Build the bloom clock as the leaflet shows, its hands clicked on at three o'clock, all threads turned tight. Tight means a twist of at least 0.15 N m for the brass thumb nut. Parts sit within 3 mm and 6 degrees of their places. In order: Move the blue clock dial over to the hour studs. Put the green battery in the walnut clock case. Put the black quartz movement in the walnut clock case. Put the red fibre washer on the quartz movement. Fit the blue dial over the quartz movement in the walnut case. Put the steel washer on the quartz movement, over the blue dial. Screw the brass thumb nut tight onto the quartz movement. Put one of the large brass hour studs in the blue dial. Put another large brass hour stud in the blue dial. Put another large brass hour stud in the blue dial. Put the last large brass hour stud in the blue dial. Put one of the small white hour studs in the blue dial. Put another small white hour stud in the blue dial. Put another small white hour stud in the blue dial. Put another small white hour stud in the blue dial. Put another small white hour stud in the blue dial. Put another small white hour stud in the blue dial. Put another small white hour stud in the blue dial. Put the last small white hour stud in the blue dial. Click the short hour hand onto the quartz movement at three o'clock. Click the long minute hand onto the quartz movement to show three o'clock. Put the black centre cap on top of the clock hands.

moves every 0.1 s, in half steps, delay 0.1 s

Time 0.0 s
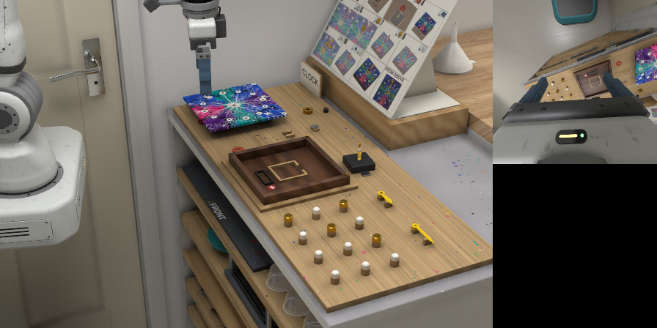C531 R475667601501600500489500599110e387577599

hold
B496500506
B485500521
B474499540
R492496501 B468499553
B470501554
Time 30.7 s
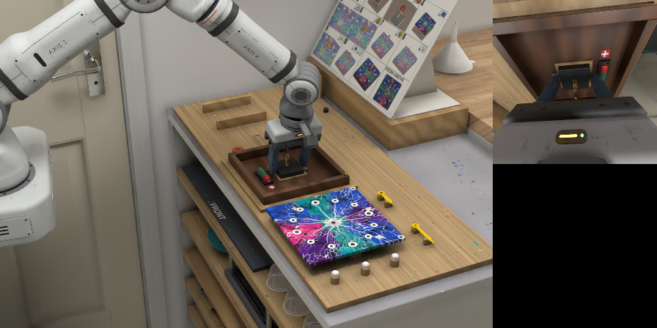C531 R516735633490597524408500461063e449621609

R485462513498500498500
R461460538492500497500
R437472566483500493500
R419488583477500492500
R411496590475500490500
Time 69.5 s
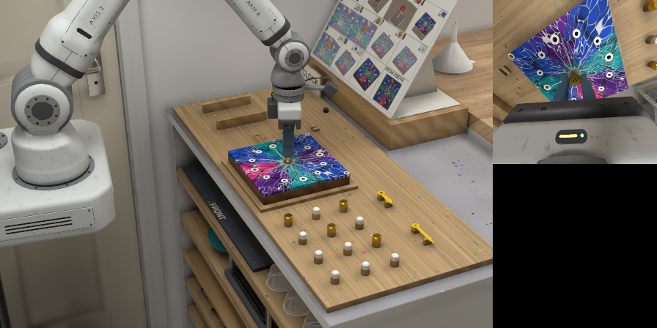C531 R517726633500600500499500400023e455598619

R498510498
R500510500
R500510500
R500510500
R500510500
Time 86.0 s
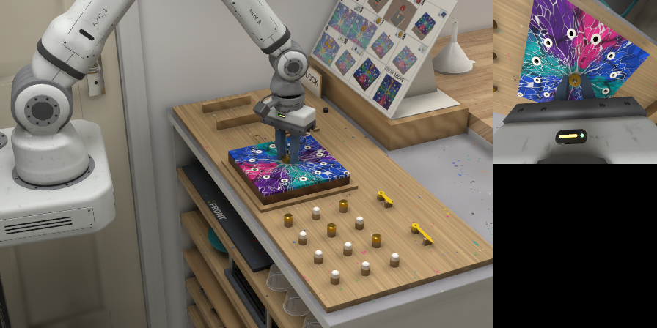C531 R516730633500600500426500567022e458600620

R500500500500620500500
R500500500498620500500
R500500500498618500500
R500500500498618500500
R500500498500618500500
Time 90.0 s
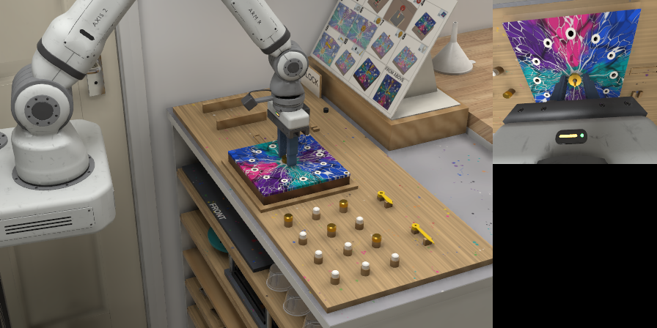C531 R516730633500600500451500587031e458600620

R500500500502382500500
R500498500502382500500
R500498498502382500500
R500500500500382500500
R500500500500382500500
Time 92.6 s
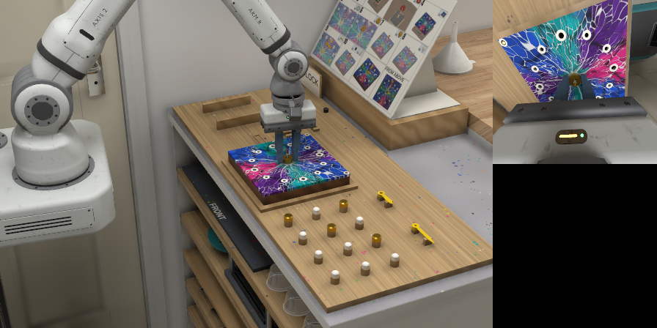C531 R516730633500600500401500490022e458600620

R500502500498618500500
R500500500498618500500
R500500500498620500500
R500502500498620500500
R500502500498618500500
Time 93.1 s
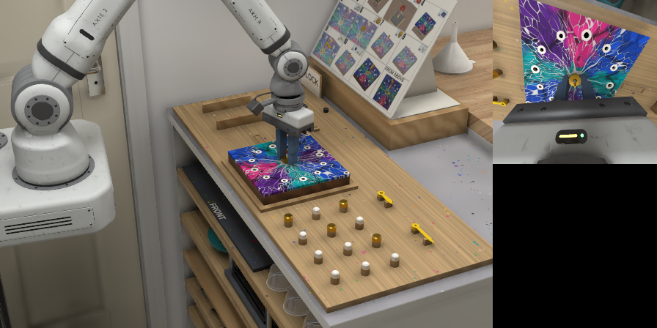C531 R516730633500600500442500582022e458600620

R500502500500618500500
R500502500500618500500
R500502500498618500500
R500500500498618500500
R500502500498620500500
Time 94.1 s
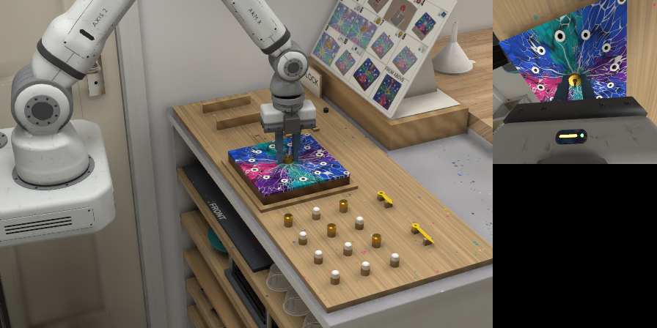C531 R516730633500600500600500507022e458600620

R498502500498618500500
R498500500500620500500
R500500500500612500500
R500500500500572500500
hold
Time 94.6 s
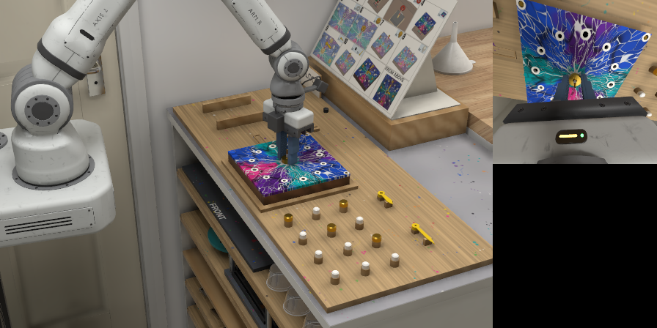C531 R516731633500600500556500417022e458600620

hold
R498500500500500500500
hold
R500500498500500500510
R500500498500500500509
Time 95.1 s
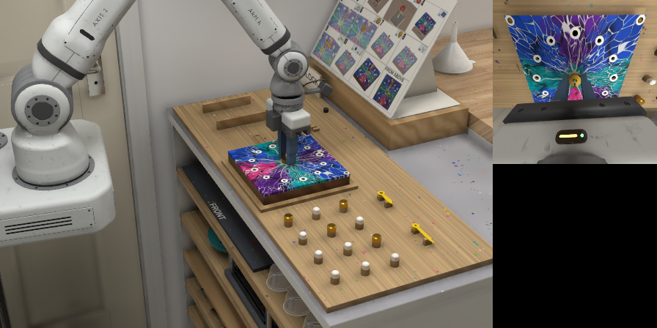C531 R516731633500600500546500411022e458600620

hold
hold
R500500500500492500500
R500500500500452500500
R500500500500408500500
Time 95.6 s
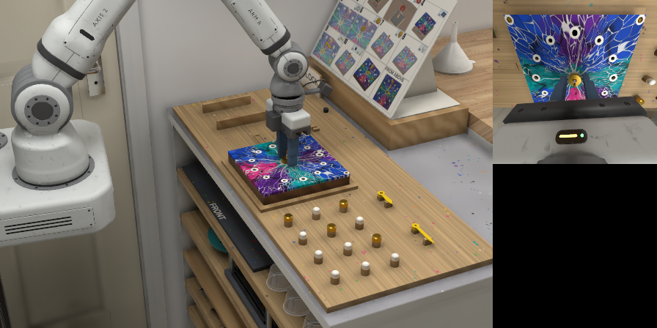C531 R516731632500600500548500412031e458600620

R500500500500384500500
R500498500500378502500
R498498500502378502500
R500500500502378500500
R500500500502378500500
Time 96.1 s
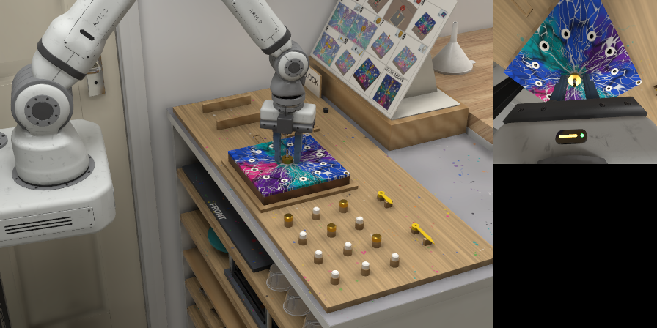C531 R516731633500600500599500488031e458600620

R500500500500378500500
R500500500500378500500
R498500500500378500500
R498498500502378502500
R500498500502376502500
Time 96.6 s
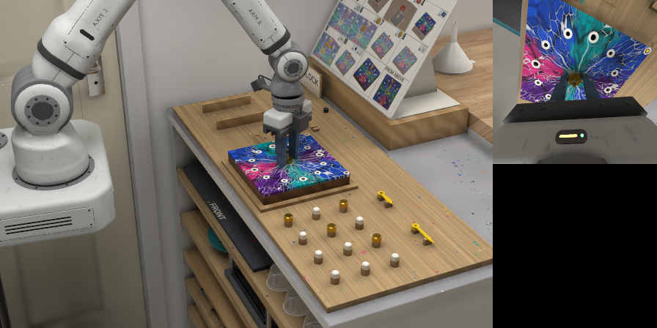C531 R516731633500600500556500583031e458600620

R502500498500378500500
R500500500500378500500
R498500500502378500500
R500500500502378500500
R500500500500378500500
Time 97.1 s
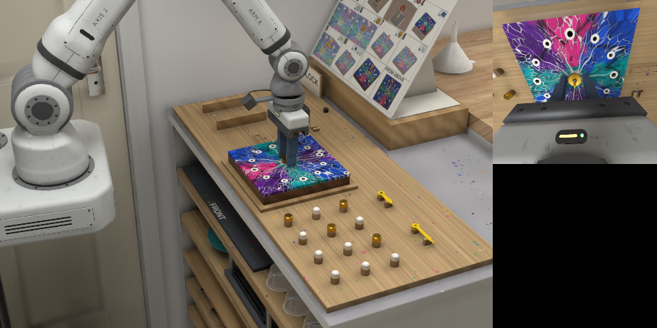C531 R516731633500600500452500588031e458600620

R500500500500386500500
R500500500500426500500
R500500498500470500500
hold
hold
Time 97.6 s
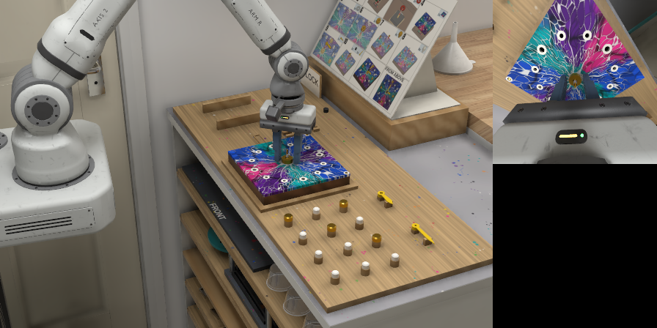C531 R516731632500600500405500530031e458600620

R500498500500500500469
hold
hold
hold
R500500500500510500500
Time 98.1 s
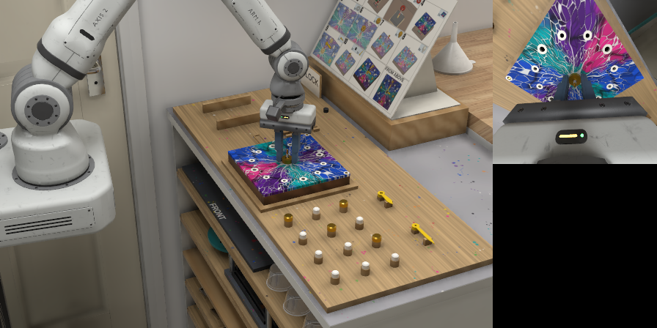C531 R516731632500600500405500530023e458600620

R500500500500548500500
R500500500500590500500
R500500500500614500500
R500500500498620500500
R500500500498620500500
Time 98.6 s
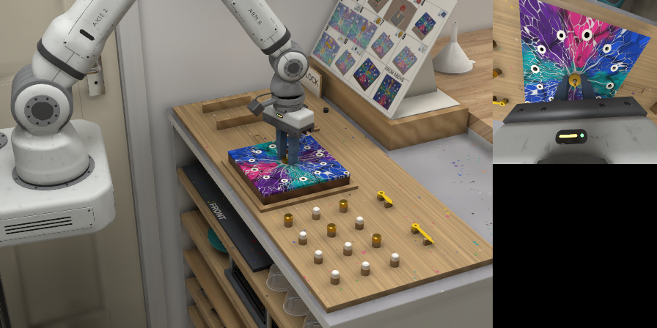C531 R516731633500600500442500581022e458600620

R500500500498620500500
R500500498500620498500
R500500498500620498500
R500500498498620500500
R500502500498618500500
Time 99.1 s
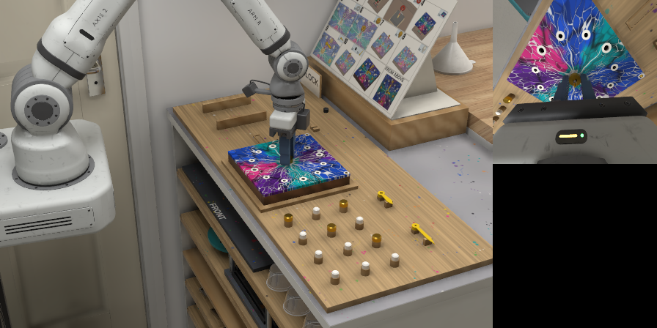C531 R516731633500600500543500590022e458600620

R500502500498608500500
R500500500498594500500
R500500498498576500500
R500500500500560500500
R500500500500546500500
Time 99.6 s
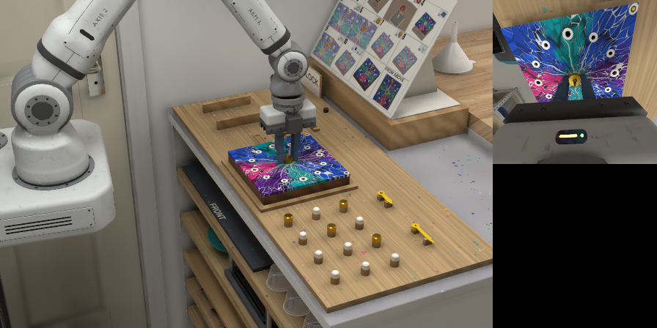C531 R516731633500600500596500528022e458600620

R500500500500536500500
R500500500500528500500
R500500498500526500500
R500500498500526500500
R500500498500524500500
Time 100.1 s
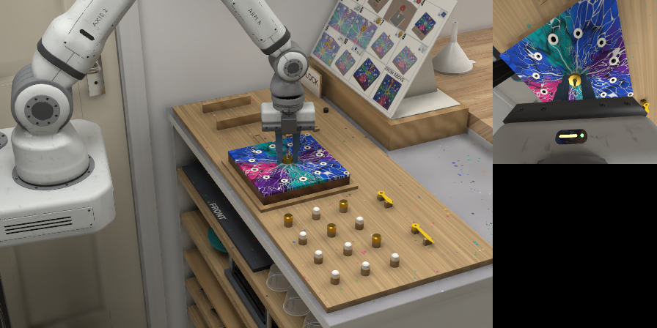C531 R516731633500600500600500499022e458600620

R500500498500518500500
R500500498498512500500
R500500498498510500500
R500500500500498500500
R500500500502494500500
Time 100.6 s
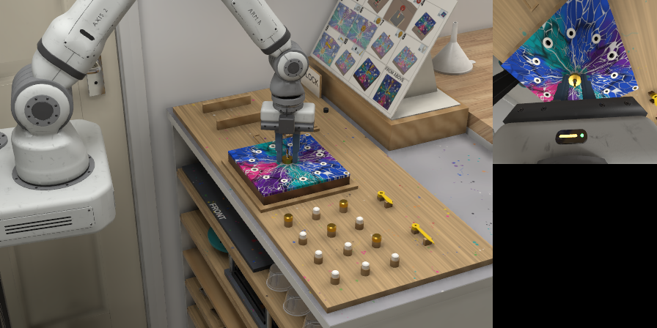C531 R516731633500600500599500487022e458600620

hold
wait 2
R500500500500502500500
R500500500500504500500
R500500500500508500500
R500500500500508500500
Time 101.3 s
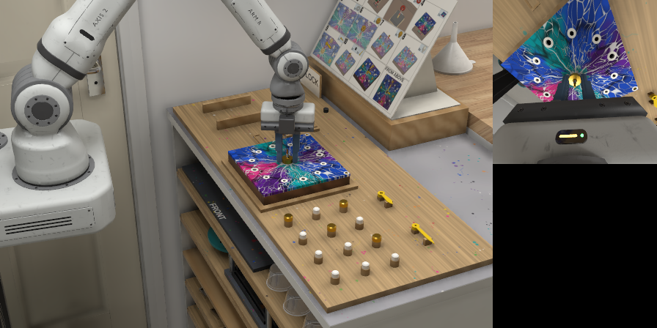C531 R516731633500600501599500489022e458600620

hold
hold
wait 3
R500500500500502500510
R500500500500502500509
hold
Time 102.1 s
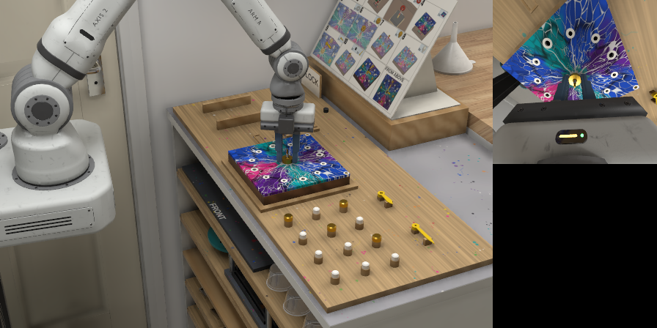C531 R516731633500600501599500486022e458600620

hold
hold
hold
R499490494
R499472484500498500500
R499464460500490500500
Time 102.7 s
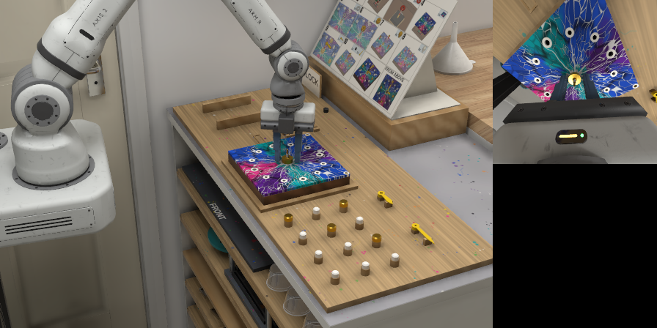C531 R516729632500600501599500485031e458600619

R498472430500478500500
R498486404500468500500
R498494388500460500500
R496500380500454500500
R495506378500454500500
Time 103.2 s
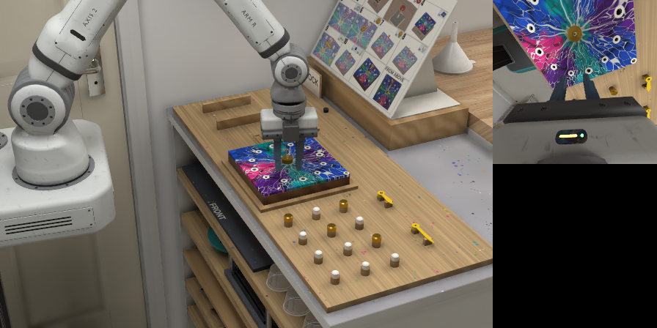C531 R516724610500600501599500511031e454596609

R496520388498458500500
R498538408498466500500
R498548434498476500500
R501548460
R500534480
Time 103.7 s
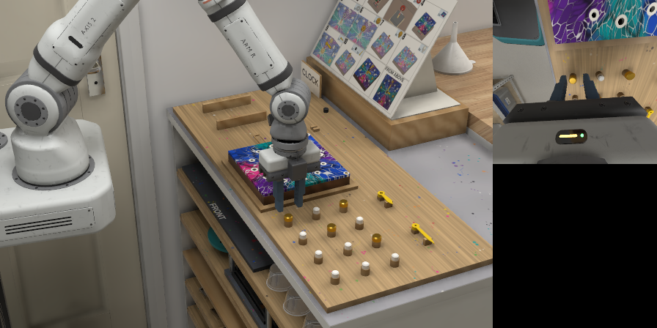C531 R515732586500600500592500540031e458599596

R499516494
hold
R498498500500500500500
hold
R500500500
hold
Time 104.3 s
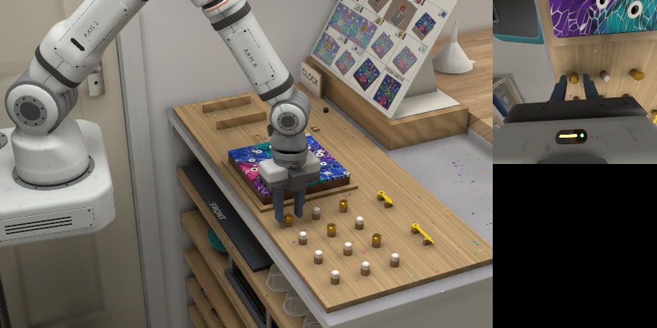C531 R515736584500600500592500540031e461602594

hold
hold
R500500500500500500469
hold
hold
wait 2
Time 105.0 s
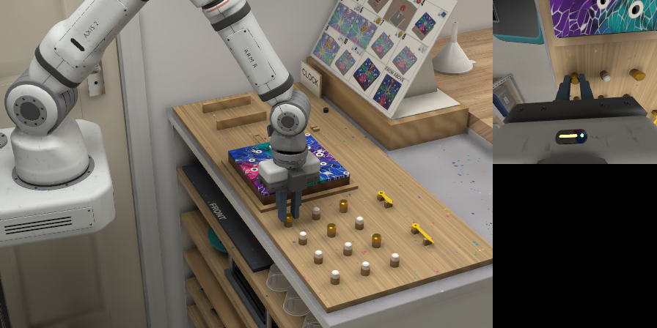C531 R515736584500600500592500540017e461602594

hold
R502488500
R502466500
R501442508
R500424522
R495430553
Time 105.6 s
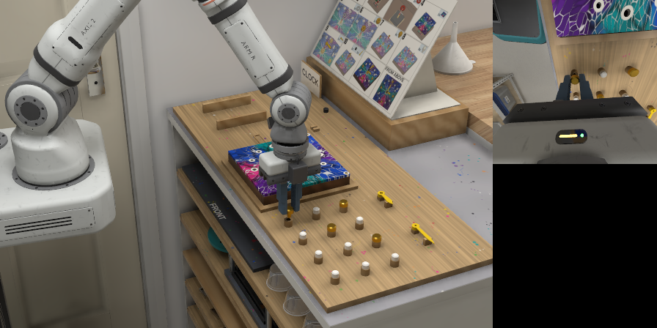C531 R515730585500600500592500540016e457599595

R491454587
R490482613
R488494621
R488498621
R488500621
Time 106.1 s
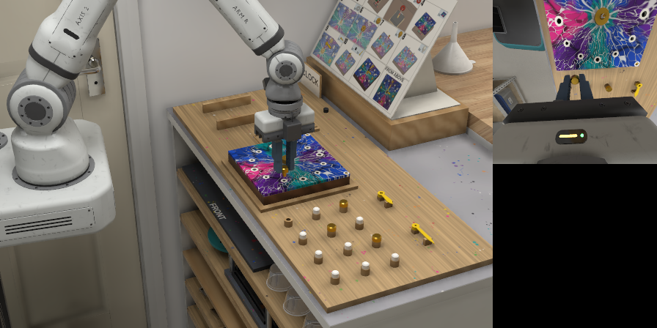C531 R513719607500600499592500540016e449593607

R488500621
R488502621
R488508613
R491520601
R495530577
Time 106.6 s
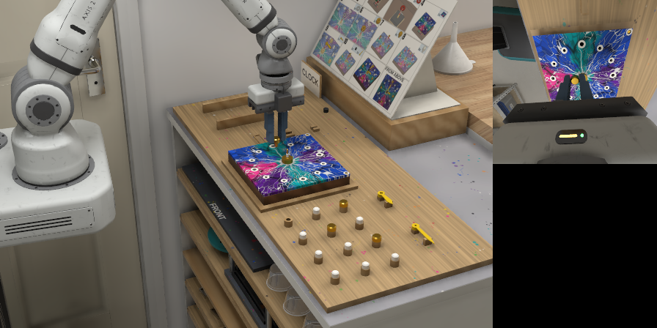C531 R510720639500600500592500540016e448594621

R496534549
R496528522
R499514508
hold
hold
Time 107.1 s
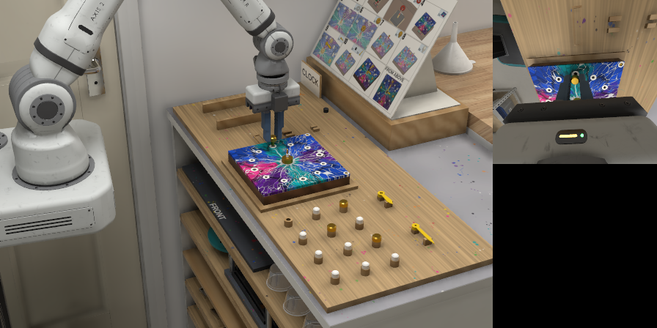C531 R509727651500600500592500540016e452598628

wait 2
R500502500
R502504502
R502506504
R502508502
R500510500
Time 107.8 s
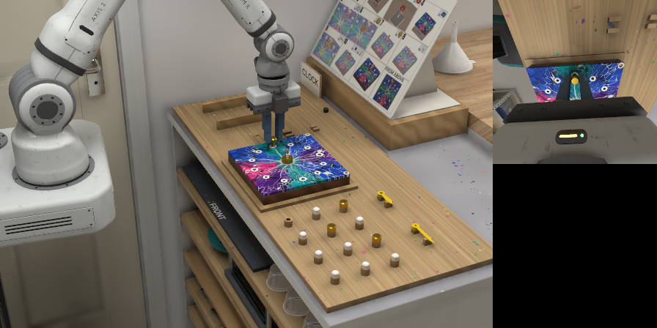C531 R509728651500600500592500540016e453598628

R500512500
R500516500
R502514500
R502508500
hold
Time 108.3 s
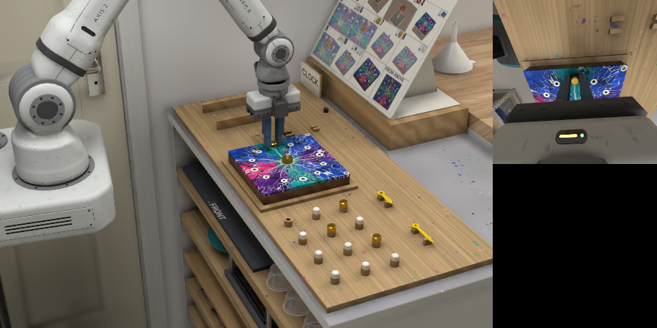C531 R509731651500600500592500540016e454600629

hold
R500500500
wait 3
R500500500500500500512
hold
hold
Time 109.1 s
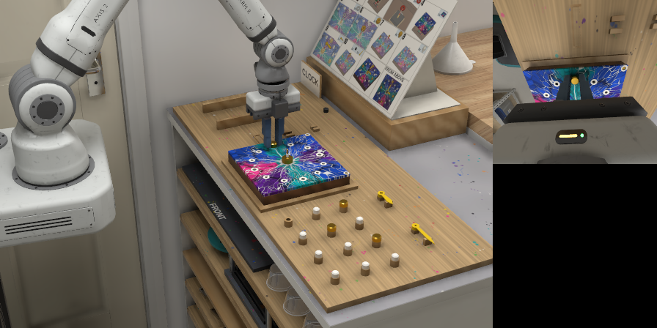C531 R509731651500600500592500540016e454600629

hold
hold
hold
R502490498
R502470496
R511450483
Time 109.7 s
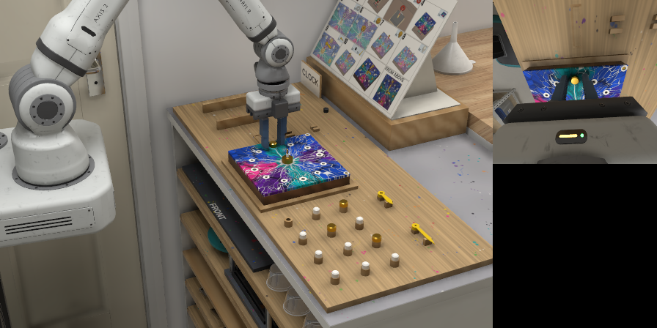C531 R509730651500600500592500540028e454600629

R528444455
R548452426
R562474400
R571492389
R572502385
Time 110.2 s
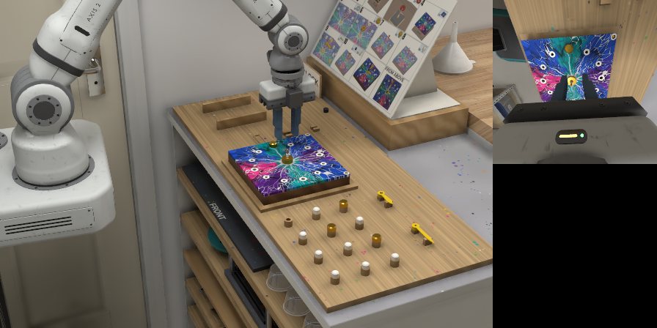C531 R518719637500600501592500540028e453596620

R572508385
R571520387
R565540396
R555560411
R542566430
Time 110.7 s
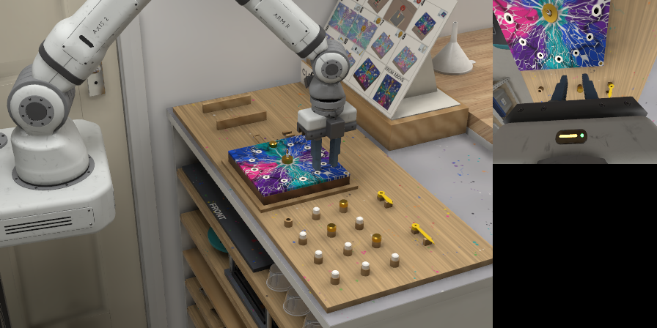C531 R536723608500600501592500540028e465605607

R530558451
R519540470500502498500
R509520487
hold
hold
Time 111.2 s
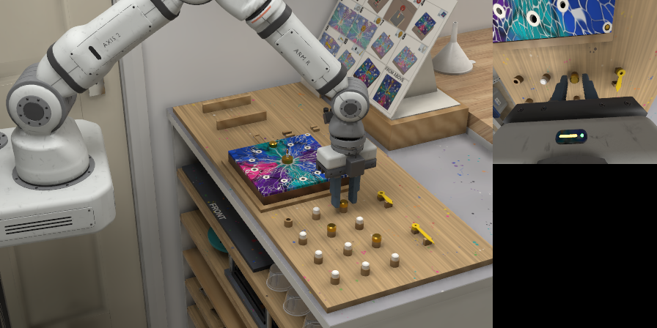C531 R544736596500600501592500539028e474615600

hold
hold
R500498500500500500472
hold
hold
R498500500
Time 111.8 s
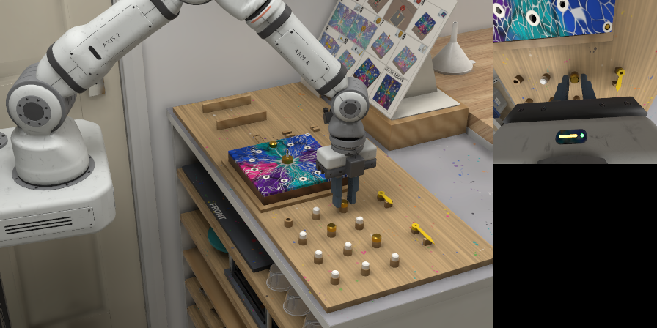C531 R544735596500600500592500539018e474615601

hold
hold
R500492502
R500474504
R497456514
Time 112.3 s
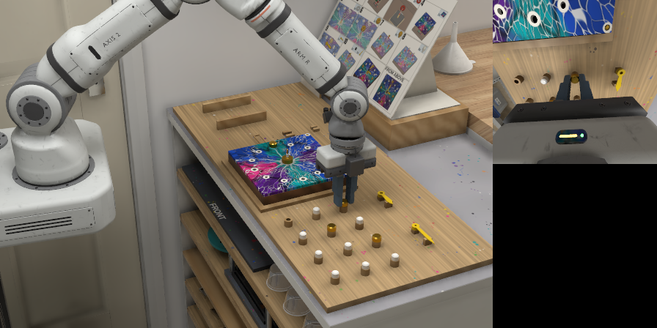C531 R543734596500600500592500539016e473615601

R491444539500500500500
R486450565
R482470592
R479488608
R476496615
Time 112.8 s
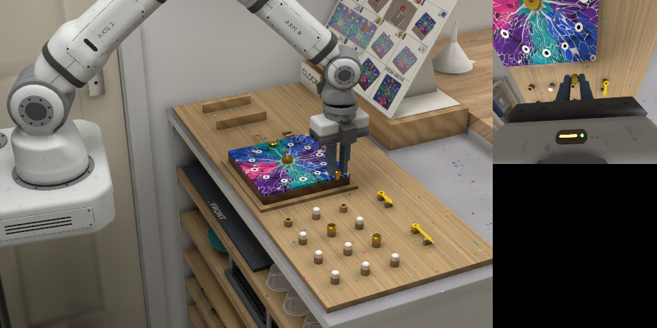C531 R540724611500600500592500539016e468608607

R475500611
R478500598
R483504582
R489512559
R493514537
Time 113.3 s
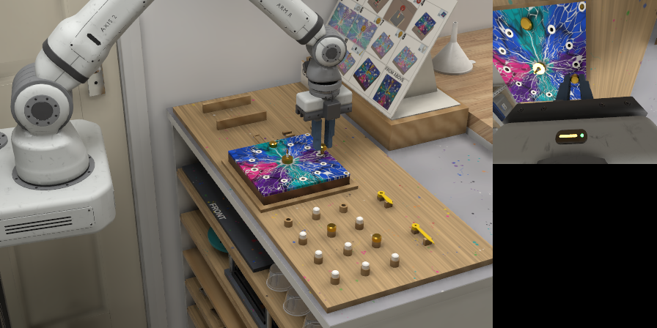C531 R535724637500600500592500539016e465606620

R497510514
hold
hold
hold
hold
hold
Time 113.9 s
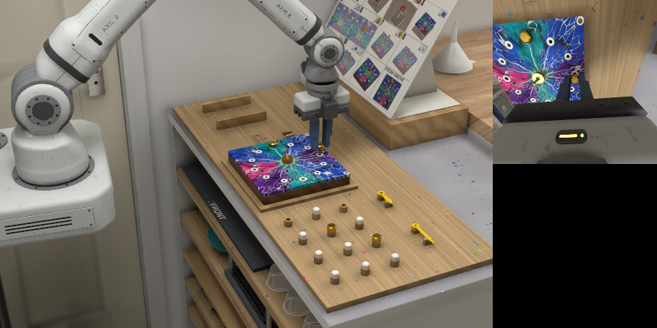C531 R535726640500600500592500539016e465607623

R500502500
R500506500
R500508500
R500508500
R500508500
R500510500
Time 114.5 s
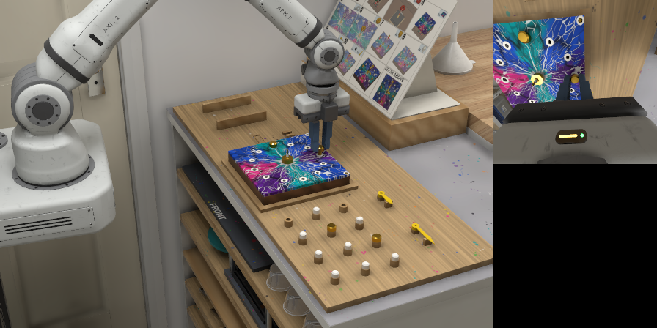C531 R535728640500600500592500539016e466608623

R500512500
R500508500
R500508500
R500508500
hold
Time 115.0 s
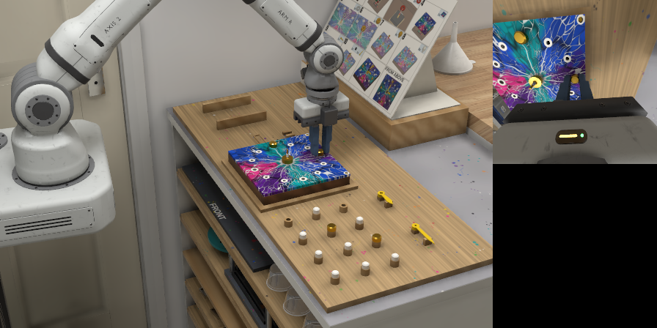C531 R535730640500600500592500539016e467609623

hold
R500500500
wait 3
R500500500500500500512
hold
hold
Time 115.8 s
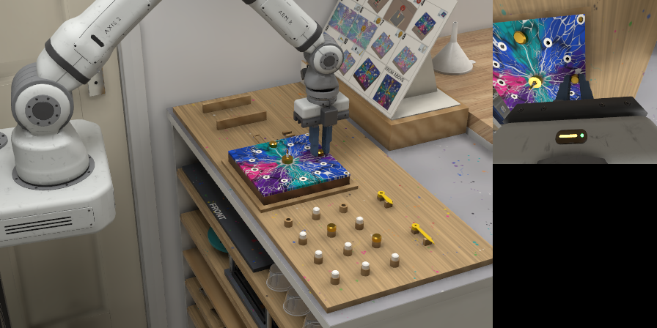C531 R535730640500600500592500539021e467609623

hold
R500496498
R499480486
R499466468
R500468434
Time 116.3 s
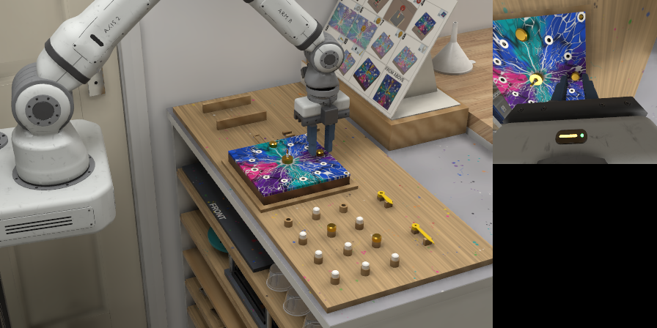C531 R535728638500600500592500539028e466609623

R501480402
R502492379
R501496371
R501500369
R503500367
